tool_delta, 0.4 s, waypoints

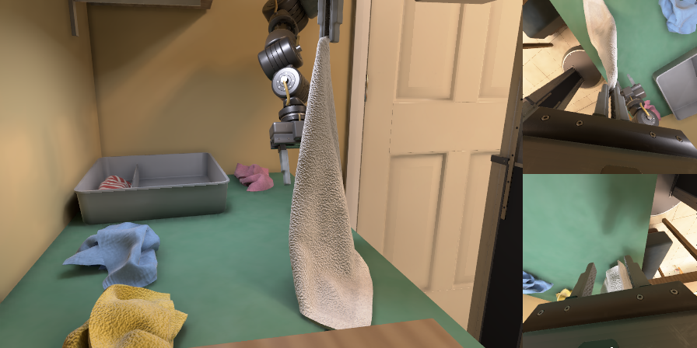R 84 199 773, 8 90 -43, 98 0 18, 51. L 113 -75 665, 0 100 0, -82 0 57, 6. Base. Camera 301, 0 24 97, 100 0 0

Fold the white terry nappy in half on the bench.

R491504527500477500500 L500500500500500500498 B500500500
